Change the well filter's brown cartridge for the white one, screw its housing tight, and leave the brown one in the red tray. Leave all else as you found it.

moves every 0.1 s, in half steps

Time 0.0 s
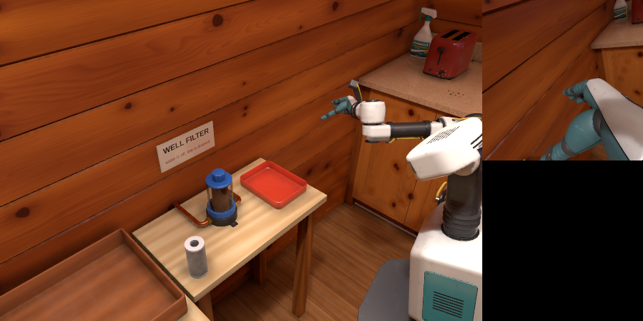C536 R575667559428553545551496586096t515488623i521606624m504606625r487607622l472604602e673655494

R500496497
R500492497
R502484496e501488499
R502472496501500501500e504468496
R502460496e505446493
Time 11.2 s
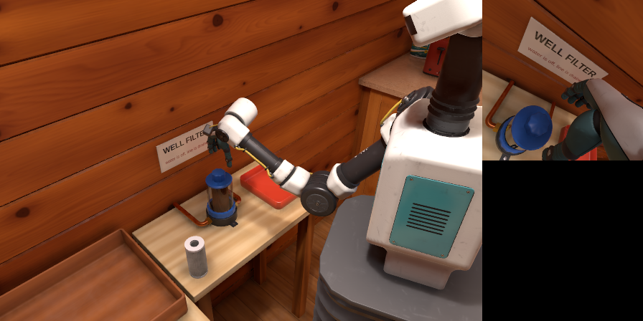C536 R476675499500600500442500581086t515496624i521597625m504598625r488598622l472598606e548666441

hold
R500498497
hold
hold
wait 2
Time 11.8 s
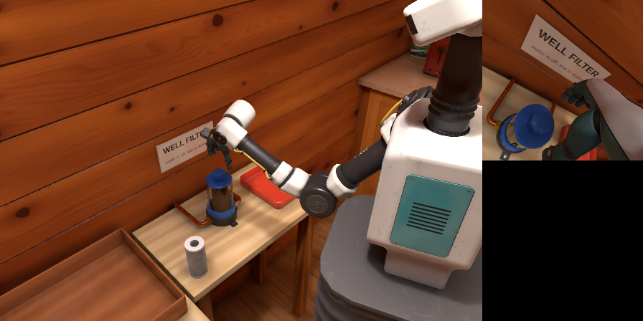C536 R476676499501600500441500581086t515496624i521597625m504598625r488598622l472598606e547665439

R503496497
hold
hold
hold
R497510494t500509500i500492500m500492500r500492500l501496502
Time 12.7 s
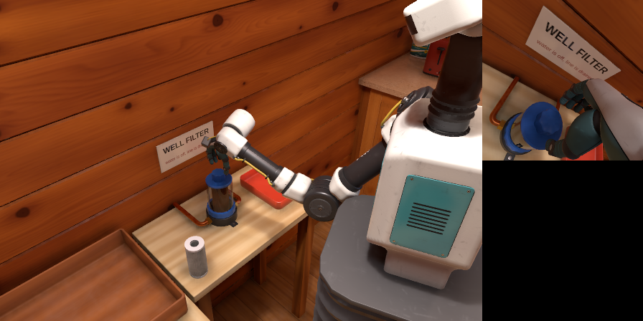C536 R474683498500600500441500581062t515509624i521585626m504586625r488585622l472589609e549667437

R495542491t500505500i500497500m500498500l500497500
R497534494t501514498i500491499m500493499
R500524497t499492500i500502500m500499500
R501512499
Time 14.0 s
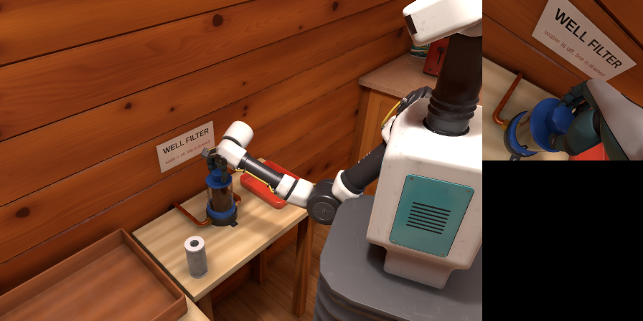C536 R473691498500600500441500581041t515518625i521575626m504574626r488570622l472572609e551669436

R502494496500476500500t503530491i499483495m500493497
R500492497501462501500t504538486i499477493m500488496
R499492499501454501500
R497492497501450501500t500537486i500474493m501487496r500498500l500497500
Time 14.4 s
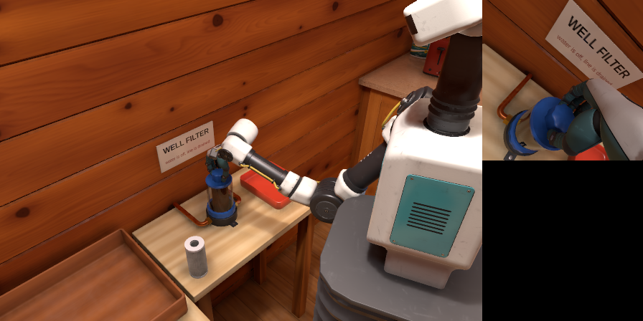C536 R474691498500600500425500566037t521522624i520576625m503572625r488569622l472571609e554670439

R494490497500446500500t496536486m502488497
R493492495499438501500t493536486i501473493m502489497
R493492495499426501500
R495492494500410503500
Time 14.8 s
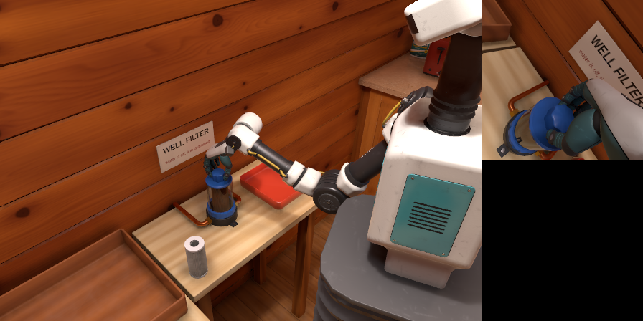C536 R474691498500600500405500531037t518521624i521574626m503572625r488567622l472569609e557669448

R494492497501394501500t496536487i500477494
R496492498500382500500t501535488i499480495m501489497
R493490498499380501500t502533489i499481495m501490497
R493490498499388501500t502532490i499483495m501491497
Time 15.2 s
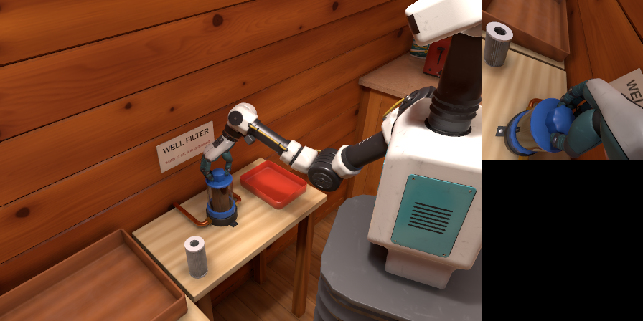C536 R473691497501600501410501457038t513520624i522573626m504572625r488567622l472569609e554660463

R492490497499402501500t502531491i499483496
R492490497500414503500t501530491i499484496
R492490494500424503500m500492498
R492490494499436501500
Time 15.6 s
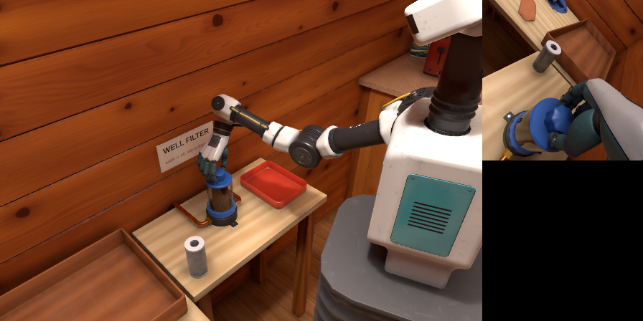C536 R473691498500600501451500413038t515519624i522573626m505572625r488567622l472569609e541644468

R492490494499454501500t500534489i498482495m500491497
R493490493
hold
Rt499535488i498480495
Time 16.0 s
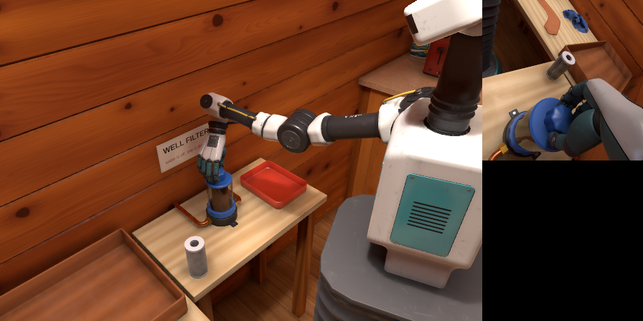C536 R473691498500600500469500405038t516520624i522573626m505572625r488567622l472569609e534634469

hold
R493492493t499527493i499485497m500493498
R493494493t500509498i500495499m500497499
R493496493501502501500t500499500i500501500m500501500r500501500l500501500
R499496496501514501500t499497500i500503500m500503500r500504500l500504500
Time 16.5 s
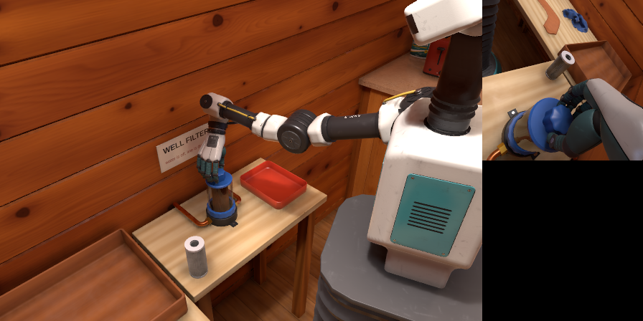C536 R472691497499600501468500405042t518516624i522574626m505572625r488568622l472569609e534634469

R506498497500528500500t498496500i500505500m500506500r500506500l500506500
R511498498499546499500t497492500i499510500m500510500r500512500l501513500
R510496499500564500500i499507500m499508500r500512500
R507496496500578500500t499497500r500509500
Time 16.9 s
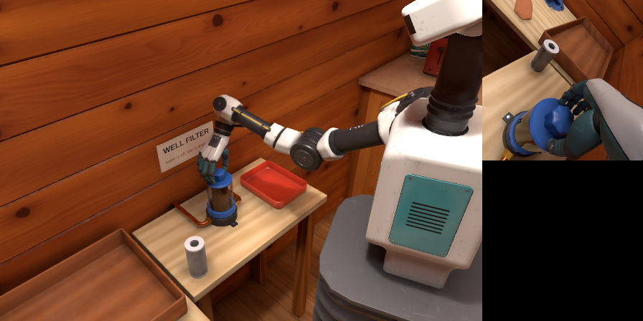C536 R473691498500600501438500422059t515509624i522583626m504582625r488581622l473582609e544648468

R503496494500594500500t500501500l500504500
R500496494500608500500
R497496494500618500500
R497496494499622501500
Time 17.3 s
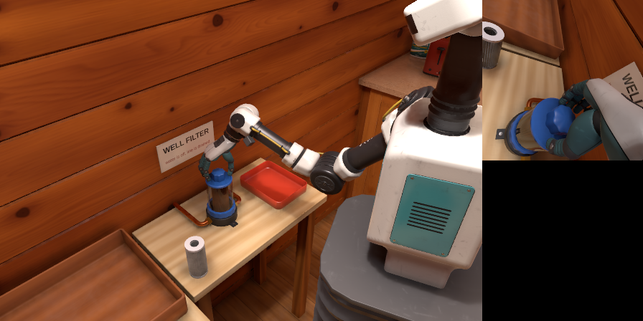C536 R474691497500600500401500485058t515510624i521583626m504583625r488583622l473585609e557664460

R497496497499622501500
R499496499500624500500
R499496499501624499500
R499498499501622499500
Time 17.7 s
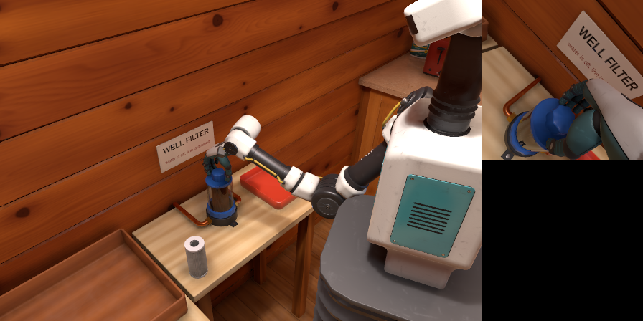C536 R473691497499600499423500564058t515510624i521583626m504583625r488583622l473585609e555670442

R499496499501622499500
R497496500500622497500
R499496499500624497500
R499494499500624497500
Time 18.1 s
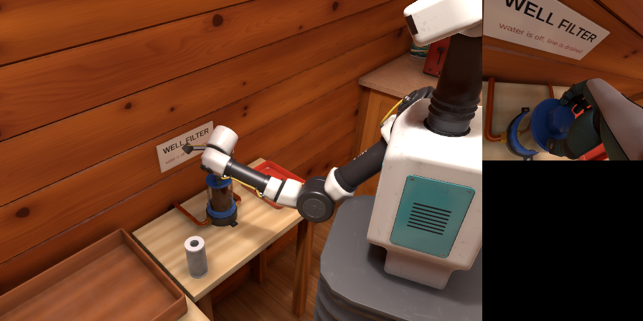C536 R473691498498600499496501600058t515510624i521583626m504583625r488583622l473585609e544664434

R500494497500616497500
R501494499500606497500
R501494499501580499500
R503492500501556499500
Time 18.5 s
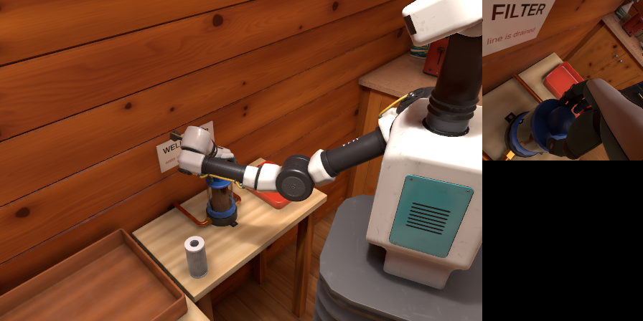C536 R473691498499600500558500582058t515510624i521583626m504583625r488583622l473585609e530650439

R503494497500530500500
hold
hold
hold
R500496497500496500500t500506500i500496500m500495500r500495500l500496500
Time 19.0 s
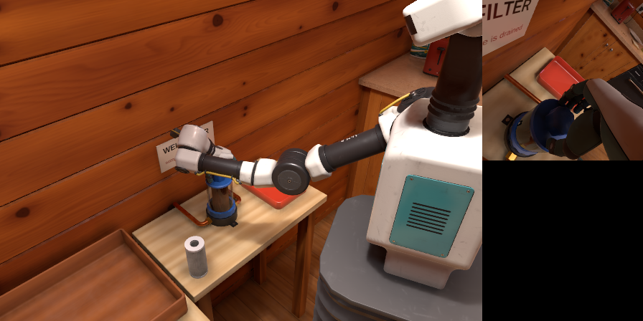C536 R473690498499600500565500576058t515510624i521583626m504583625r488583622l473585609e528646440

R500496497500490500500t500513500i500489500m500488500r500488500l500489500
R500496497500486500500t500512500i500489500m500488500r500488500l500490500
R502496496500480500500t500510500i500489500m500490500r500494500l500490500
R502496496500466500500t501508498i499497499m500500499l500498500
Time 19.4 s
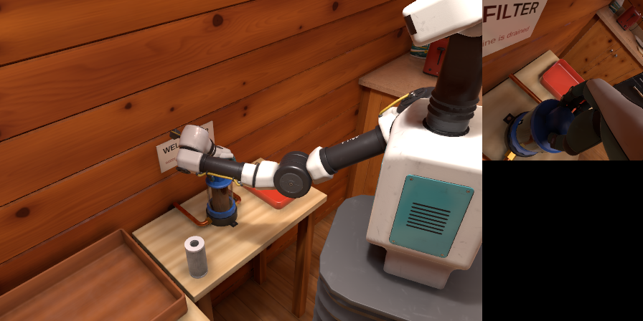C536 R473690498499600500558500581040t516518625i522574626m504573626r488571622l473573610e529648439

R500496497500446500500t501524494i499490497m500497498
R500496497500418500500t502538486i499482494m501493496
R500494497501396501500t501534488i500482495
R503494497501382501500t502535487i500480495m501490497
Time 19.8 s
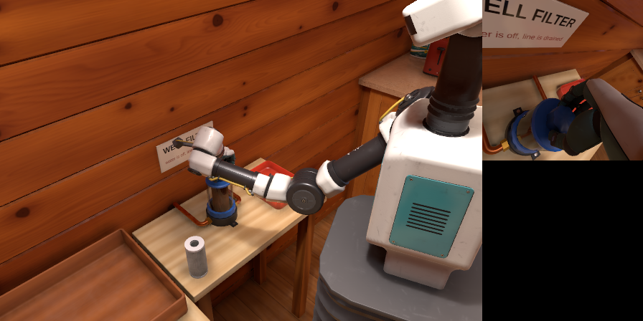C536 R473690497500600499510501599038t516522624i521574625m504575625r488572622l473573610e539660434

R501494499501380501500
R500494500501378501500
R500494500503378503500
R500492500503378503500
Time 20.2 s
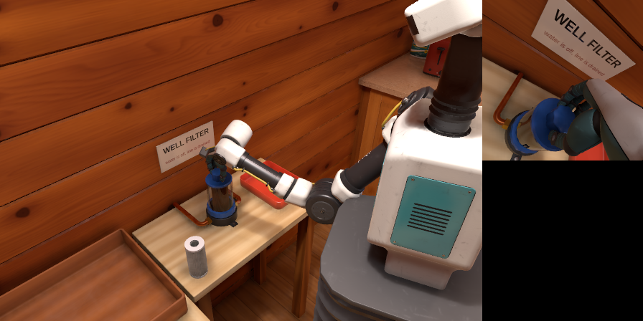C536 R473690497500600500434500575038t516522624i522574625m504575625r488572622l473573610e552669437

R500492500501378501500
R500492500500378500500
R499492499499376501500
R499492499499376501500
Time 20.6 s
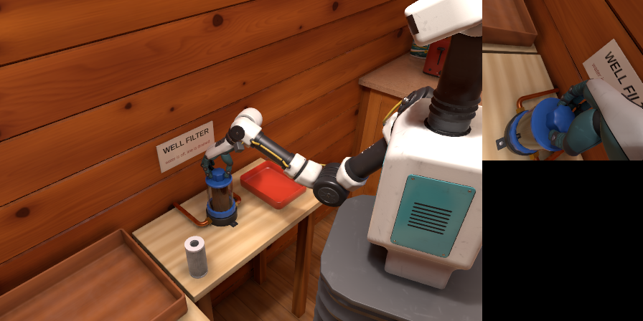C536 R474690497501600501400501501038t516522624i522574625m504575625r488572622l473573610e558667455

R499492499499378501500
R499490499499386501500t501534487
R499490499499396501500
R497490497499408501500
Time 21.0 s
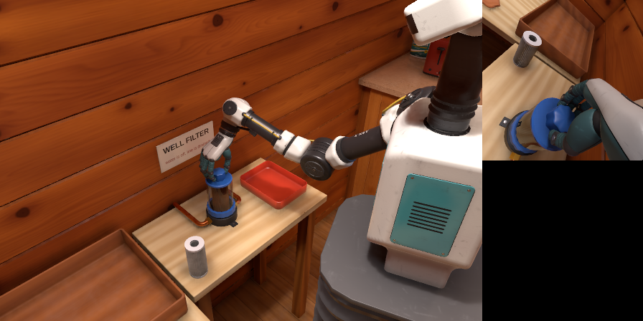C536 R474690498500600501428501430038t516522624i522575625m504575625r488572622l473573610e549654467

R497490497499418501500
R497490497499432501500
R499490496499456501500
R499490496500480500500t500533488i498479494
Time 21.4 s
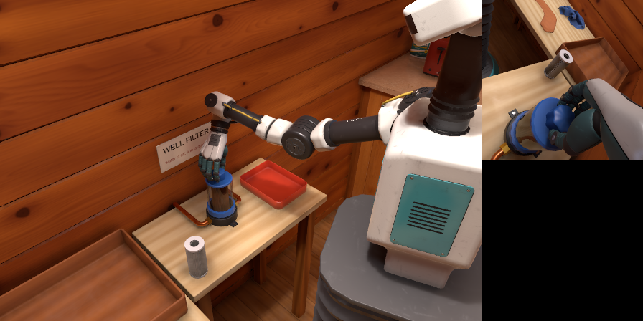C536 R474690498499600500467500406038t517523624i522575625m504575625r488572622l473573610e537638469

R497490494500494500500
hold
hold
R497492494t499523493i499486497m501493498
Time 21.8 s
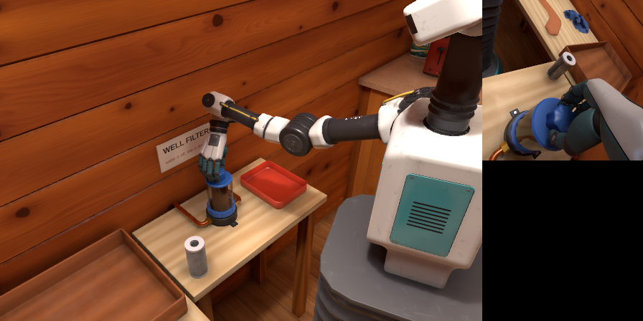C536 R474690498499600501470500405038t517522624i522575625m504575625r488572622l473573610e536636469

R497496494500504500500t500505499i500497500m500498500
R497496494500518500500t500498500i500501500m500501500r500502500l500502500
R499496496500536500500t500497500i500504500m500504500r500504500l500504500
R502496496499558499500t499493500i500507500m500507500r500509500l500507500
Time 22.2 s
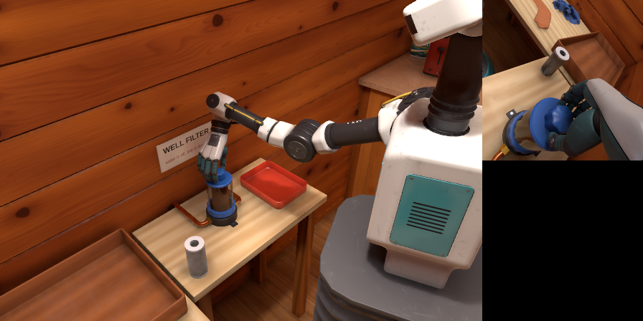C536 R473690498499600501455501411045t517518624i522578625m504578625r488575622l473576610e539641469

R503496494497574500500t499489500i499510500m500507500r500510500l500509500
R503496494499588501500t499491500i499504500m500504500l500507500
R502496496500602500500t499497500
R500496494500614500500
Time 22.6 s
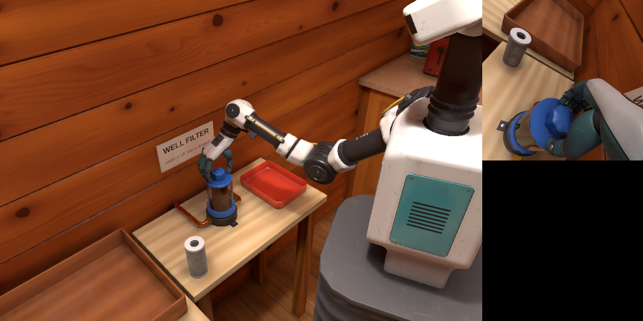C536 R473690498500600501410500455059t515509624i521584626m504583625r488583622l472585610e553658465

R497496494500620500500i500499500l500501500
R497496494500622500500t500501500
R497496497500620500500
R499496499500620500500
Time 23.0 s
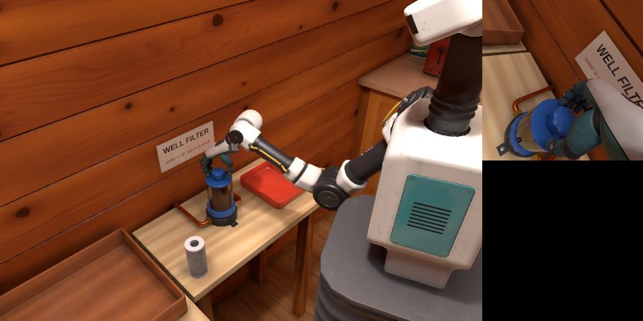C536 R473690497499600500407500536058t515510624i521583626m504583625r488583622l472586610e557669449

R499496499500620500500
R499498499501624499500
R499496499501624499500
R499496499500624497500
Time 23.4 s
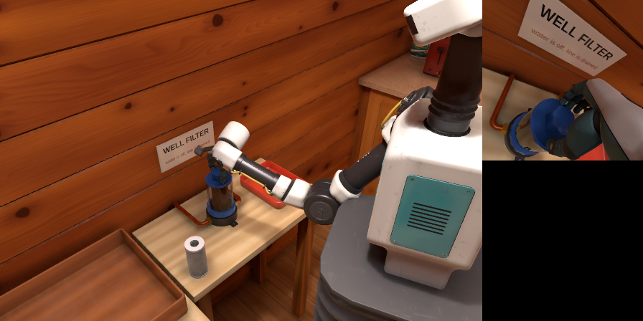C536 R473690497498600499464500593058t515510624i521583626m504583625r488583622l472586610e549667435

R499496499500624497500
R499494499500622497500
R500494500500612497500
R501492499501596499500
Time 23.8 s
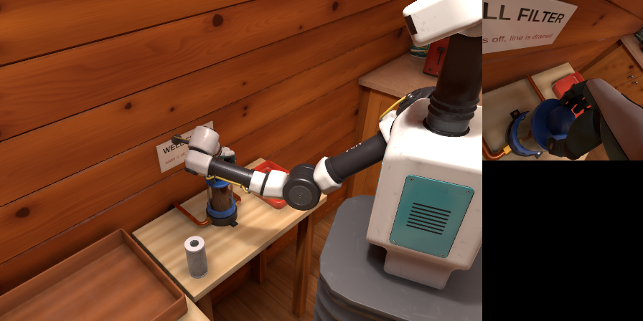C536 R473690498499600499534501594058t515510624i521583626m504583625r488583622l472586610e535655436

R504494499501572499500
R503494497501546499500
R503494497499522499500
hold
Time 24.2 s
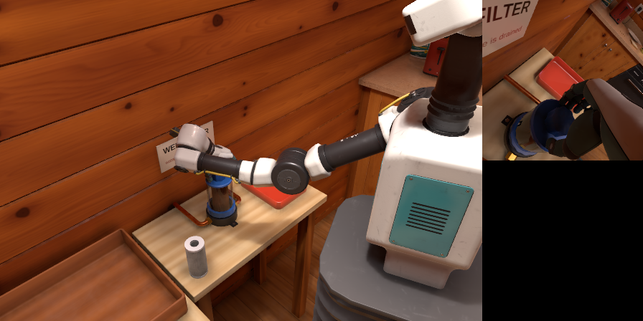C536 R473690498500600500566500575058t515510624i521583626m504583625r488583622l472586610e528645440

hold
hold
R500498497501496501500t500504500i500497500m500497500r500497500l500498500
R500498497501492501500t500513500i500488500m500488500r500488500l500490500
R500498497500486500500i500488500r500488500l500490500
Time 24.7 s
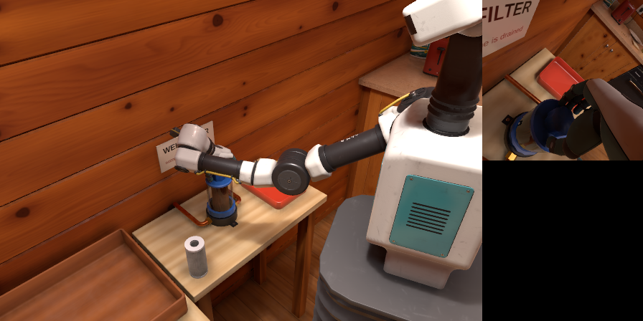C536 R473690498499600500564500577049t515515624i521579626m504578625r488579622l472582610e528646440

R500496497500480500500t500511500i500489500m500489500r500489499l500491499
R500496497500464500500t500506499i500498499m500501500r500497499
R500498497500446500500t501522495i500490497m500498498
R499498496500418500500t502536488i499483495m500493497
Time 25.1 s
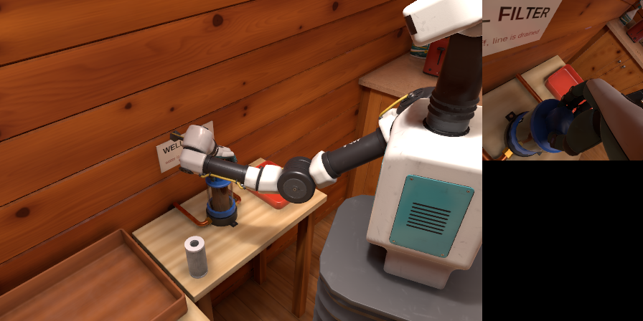C536 R473690498500600499544501590040t516520624i521574625m504574625r488570621l472573609e532652437

R500496497501394501500t503537487i499480495m501491497
R501496499501384501500t503539486i499476494m501487497r500497500l500497500
R501494499501380501500
R501494499503378500500t503538485i500476493
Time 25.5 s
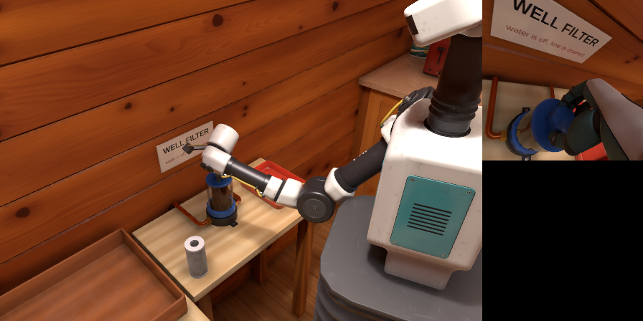C536 R473690497500600499471501596038t516521624i521574626m504574625r488568621l472570609e545665434

R501496499503378500500
R501494499501378501500t502537487i499478494
R500494500500378500500t502536487
R500494500500378500500t501535487i499479494m501489496
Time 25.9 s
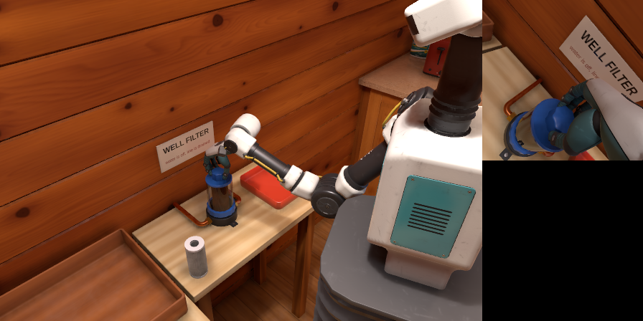C536 R473690497500600501409500543038t516521624i521573626m504573625r488568621l472570609e556669445

R500494500500380500500t501533489i500480495m501489497
R501494499499380501500t500532489i500481495m501490497
R500494500499378501500t500531490
R500492500497384500500
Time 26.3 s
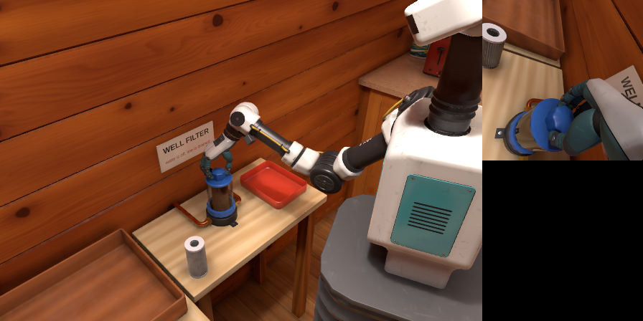C536 R474690497500600501407500462038t516521624i522573626m504574625r488567621l472570609e556661462

R499492499497396500500
R499492499497406500500
R499492499499418501500
R499492499500430500500
